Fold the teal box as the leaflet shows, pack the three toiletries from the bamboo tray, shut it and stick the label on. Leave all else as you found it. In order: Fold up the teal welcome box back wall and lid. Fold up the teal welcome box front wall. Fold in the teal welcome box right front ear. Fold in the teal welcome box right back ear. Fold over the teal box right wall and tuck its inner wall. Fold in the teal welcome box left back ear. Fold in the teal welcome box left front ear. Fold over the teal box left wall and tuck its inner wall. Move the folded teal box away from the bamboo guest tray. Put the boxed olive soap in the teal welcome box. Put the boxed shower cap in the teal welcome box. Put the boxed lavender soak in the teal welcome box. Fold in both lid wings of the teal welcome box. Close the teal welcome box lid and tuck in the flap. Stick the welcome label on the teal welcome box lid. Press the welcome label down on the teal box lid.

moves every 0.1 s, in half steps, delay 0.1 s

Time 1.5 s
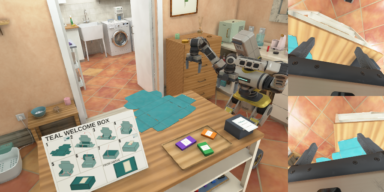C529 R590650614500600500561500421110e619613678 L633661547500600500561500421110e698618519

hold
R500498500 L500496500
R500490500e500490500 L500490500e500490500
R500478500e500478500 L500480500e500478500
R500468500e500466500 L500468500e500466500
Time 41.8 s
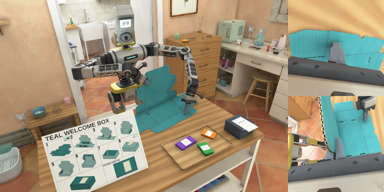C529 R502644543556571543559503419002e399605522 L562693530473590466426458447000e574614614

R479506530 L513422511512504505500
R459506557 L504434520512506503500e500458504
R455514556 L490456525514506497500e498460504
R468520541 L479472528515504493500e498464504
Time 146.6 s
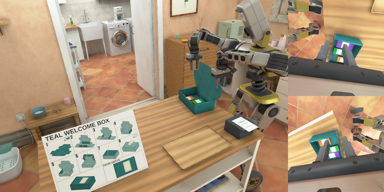C529 R590648606506600499596494529036e615596673 L613648529504600505404506471036e651586467

R502514500 L502514500
L500502500
hold
R500498500500500500464 L500498500500500500464
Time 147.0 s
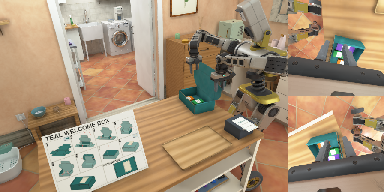C529 R591651606506600498596495529036e615597673 L614651529505600505404506471036e650586467

hold
hold
R500500500
hold
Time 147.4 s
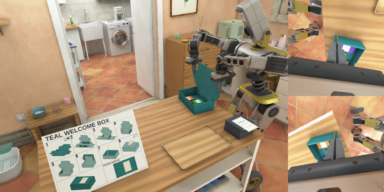C529 R591651606506600498596494529002e615597673 L614651529505600505404506471002e650586467

hold
R490500497498478500500 L490502499502522502500e498498504
R483502492498456500500 L482502498502544502500
R481502488496446502500e489496485 L476502500502554502500
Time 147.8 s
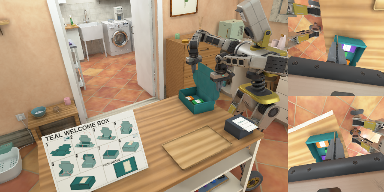C529 R590651605507600499592494539002e614597673 L613651529505600505402506482002e650586467

R481502486496444502500 L476502500502556504500
R483500484496444502500 L478502504502556504500
R486500483496446502500 L477500506502554502500
R488500481498446502500 L479500508502554502500
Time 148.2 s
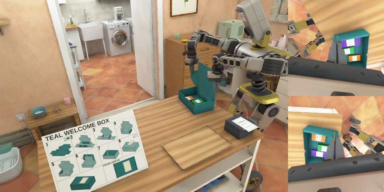C529 R585651602507600499565496576002e611597669 L607651529505600505404504527002e647590469

R488500479498444502500 L479500510502556502500e485506515
R490502477498444500500e486498477 L479502512502556502500e482504518
R490502477498446498500e484496472 L479502514504554500500
R490502475498446496500e483500470 L478502516504554496500
